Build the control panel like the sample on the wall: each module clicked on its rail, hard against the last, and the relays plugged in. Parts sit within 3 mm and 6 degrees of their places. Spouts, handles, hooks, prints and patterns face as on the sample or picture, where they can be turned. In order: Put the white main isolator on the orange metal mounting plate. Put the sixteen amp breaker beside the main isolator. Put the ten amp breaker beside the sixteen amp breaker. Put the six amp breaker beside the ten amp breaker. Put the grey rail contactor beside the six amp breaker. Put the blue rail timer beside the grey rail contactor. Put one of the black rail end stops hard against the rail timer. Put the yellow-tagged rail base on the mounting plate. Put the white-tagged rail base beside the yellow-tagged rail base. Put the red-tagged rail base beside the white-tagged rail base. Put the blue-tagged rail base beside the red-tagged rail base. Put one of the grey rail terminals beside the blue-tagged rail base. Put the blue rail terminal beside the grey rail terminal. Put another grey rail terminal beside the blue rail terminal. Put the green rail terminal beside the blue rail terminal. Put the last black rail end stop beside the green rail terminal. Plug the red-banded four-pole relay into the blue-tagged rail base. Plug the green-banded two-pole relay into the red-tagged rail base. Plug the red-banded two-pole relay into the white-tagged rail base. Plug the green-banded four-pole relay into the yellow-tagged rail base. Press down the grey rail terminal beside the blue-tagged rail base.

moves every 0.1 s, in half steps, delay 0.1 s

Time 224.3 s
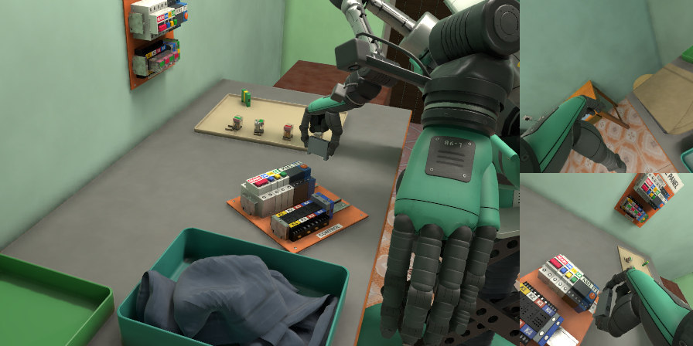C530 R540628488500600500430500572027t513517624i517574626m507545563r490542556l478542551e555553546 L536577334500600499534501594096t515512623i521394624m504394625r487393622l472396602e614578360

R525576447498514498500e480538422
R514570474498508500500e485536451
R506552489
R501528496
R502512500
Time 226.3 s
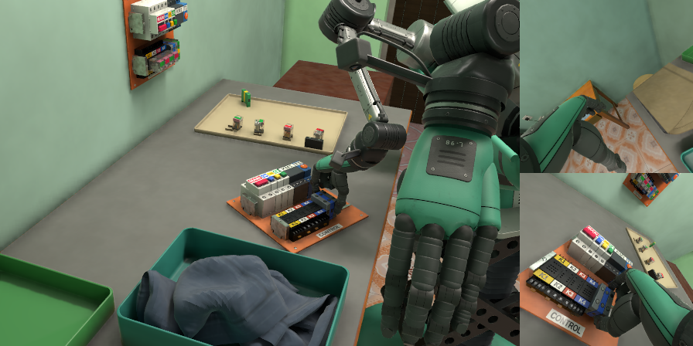C530 R543650476502600500437501578028t514517624i514574625m507545563r490543556l478542551e550565530 L536576334500600500534501594096t515512623i521394624m504394625r487393622l472396602e614578360

R498528500
R498534500t504533491
R498532500500498498500
hold
hold
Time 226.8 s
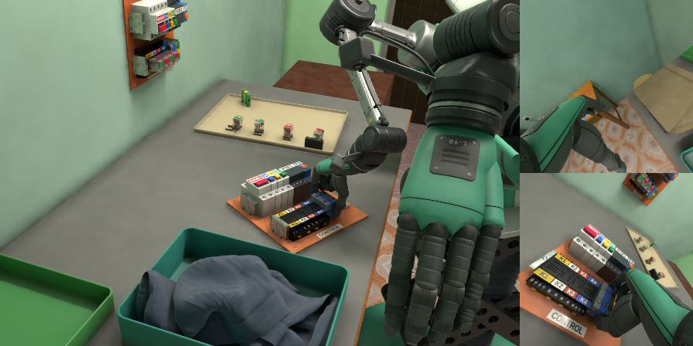C530 R542651476501600500437500578028t514516624i514573625m507545562r490543556l478542551e550566530 L537576334500600499534501594096t515512623i521394624m504394625r487393622l472396602e614578360

hold
R498532500
R498534500
hold
R498536498
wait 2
R500528500t503526494i504475493
R502522502t502520497i503481496r500501500
R502514502t502516498i503484497
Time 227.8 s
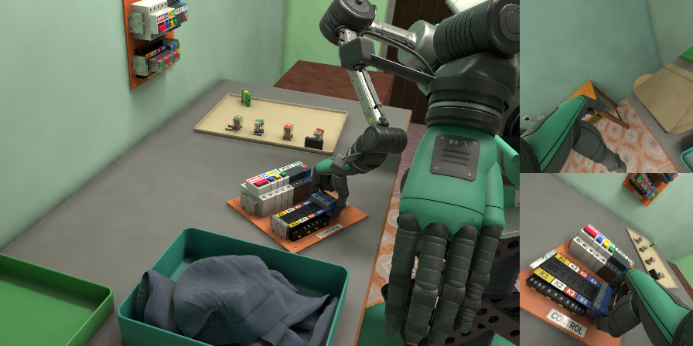C530 R542651476501600500437500578028t514516624i514573625m507545562r490543556l478542551e550566530 L537576334500600500534501594096t515512623i521394624m504394625r487393622l472396602e614578360

R502508502t502513498i503487498
R502502500t501512499i502489499e500494500
R502500500t501510499i502491499e502494500
R502498500t500509499i501492499m500500501e502496500
R502496500t500508499r500499501l500500501
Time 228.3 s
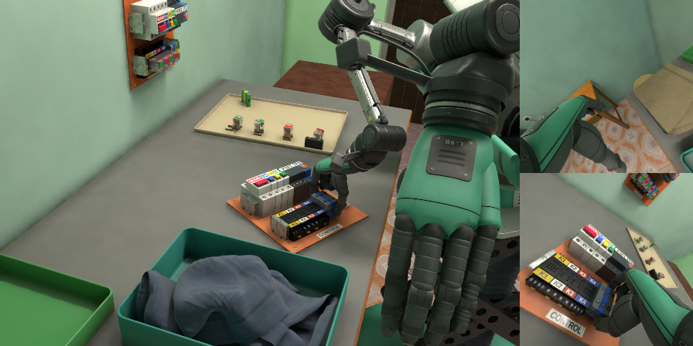C530 R543651476502600500437501578029t515515624i515574626m507545563r490543556l478542551e550565530 L536576334500600500534501594096t515512623i521394624m504394625r487393622l472396602e614578360

R500496500i500493499m500499502r500499502l500499501
R500494500t499507499m500499502l500499502
Rm500499502r500499502
Ri501493499m500500502
Rr500500502l501500501
Rm500500502
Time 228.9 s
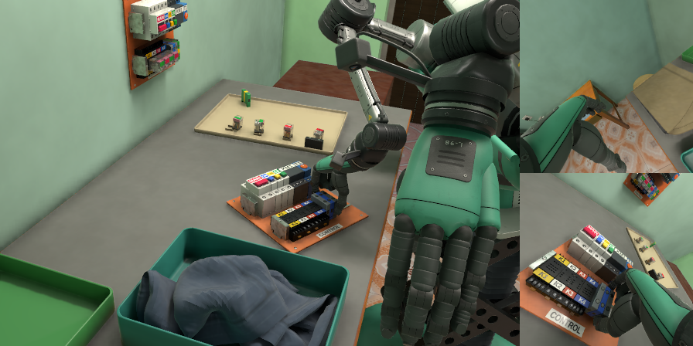C530 R543650476502600500437502578029t515515624i515574626m507544566r490542559l478541553e550564531 L536576334500600500534500594096t515512623i521394624m504394625r487393622l472396602e614578360

Rt500505499i501495499m500500501r500500501
R502496500t500502500i500498500m500500499r500500499l499500500
R502492500t500499500i500501500m500500499
R502482500t500499500i500501500
R500468500t500498500i500502500
R500444502t500497500i500502500
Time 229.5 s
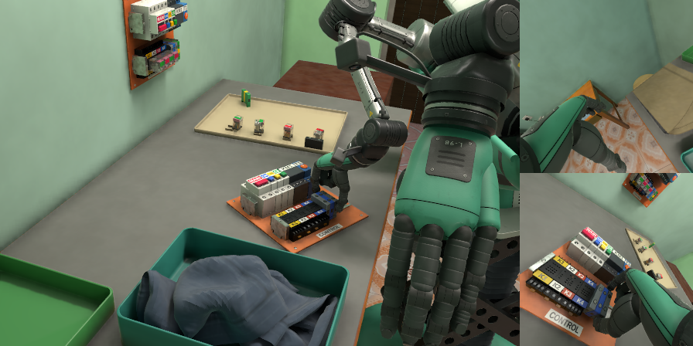C530 R543646476502600500437502578032t515513624i515576626m507544566r490542558l477541554e551563532 L536576334500600500534500594096t515512623i521394624m504394625r487393622l472396602e614578360

R497424508t500494500i500507500m500500501r500499501l501500501
R491414533500502500500t500492500i500510500m500499504r500498503l501499503e519454549
R482416562500504500500t500495500m500500506r500498504l501499504e525450575
R473440591502504500500t500499500m500500506r500498503e534448590
R466470610502506500500r500500502l501499503e535466601
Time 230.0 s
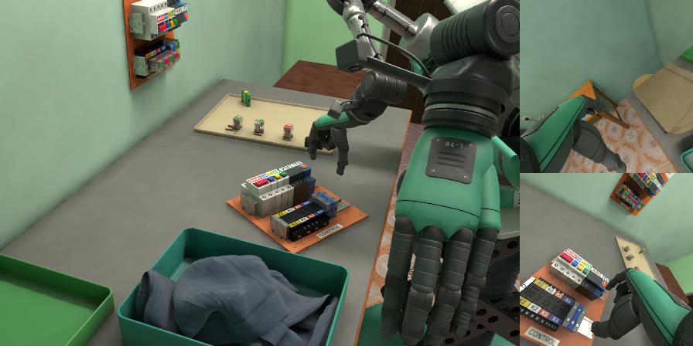C530 R539626488502600499438502579044t515506624i515587626m507544571r490540562l478540557e557551548 L536577334500600500534500594096t515512623i521394624m504394625r487393622l472396602e614578360

R463488618500506500500m499500502r500500502l500500502e532490608
R463496618500506500500m499500501r500500502e531508610
R465500618502506500500m500500501r500500502l500500501e536516605
R465502620502506500500m500500501e543524600
R463500618502506500500i500499500r500501501e545536598
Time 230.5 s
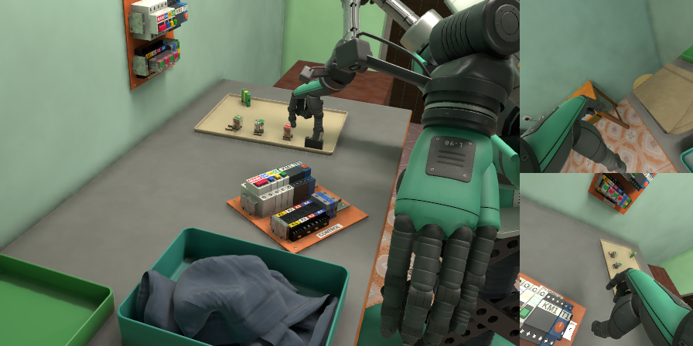C530 R529625520502600499443502582043t515507624i515587626m506544574r490539565l478539559e567552578 L536576334500600500534500594096t515512623i521394624m504394625r487393622l472396602e614578360

R463500618502508500500r500501501
R463502620502508500500
R463502620502506502500
R461500619502506502500
R461500619502506502500e552560555
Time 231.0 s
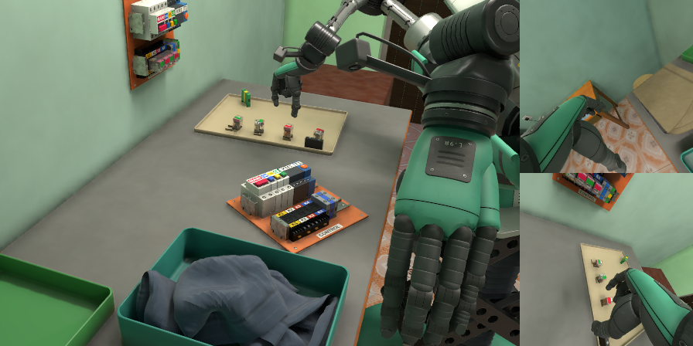C530 R520625552502600498448502585042t515507624i515586626m506544574r490540566l478539560e582565600 L536576334500600500534500594096t515512623i521394624m504394625r487393622l472396602e614578360

R461500619502508500500e547560546
R463500622502508500500
R463500622504506503500
R463500620504506503500
R463500620502508500500
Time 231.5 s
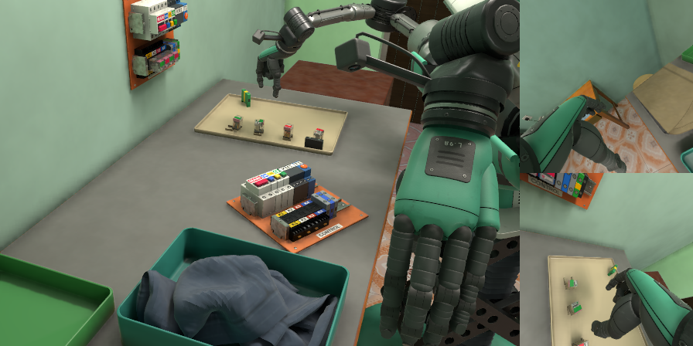C530 R510625584501600498452502588042t515507624i515586626m506544574r490540566l478539560e593578609 L536576334500600500534500594096t515512623i521394624m504394625r487393622l472396602e614578360

R461500621502508500500
R461500621502506502500
R461504619502506502500
R461518617502506502500
R465536608502506500500
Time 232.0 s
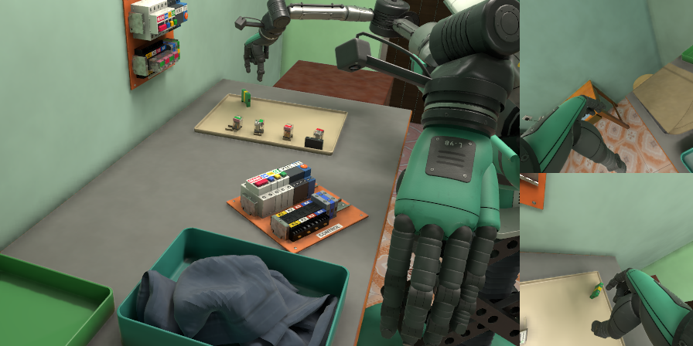C530 R500627616501600498458502591042t515507624i515586626m506544574r490540566l478539560e594582610 L536576334500600500534501594096t515512623i521394624m504394625r487393622l472396602e614578360

R476558575
R486570538
R494562515
R497544504
R500522500
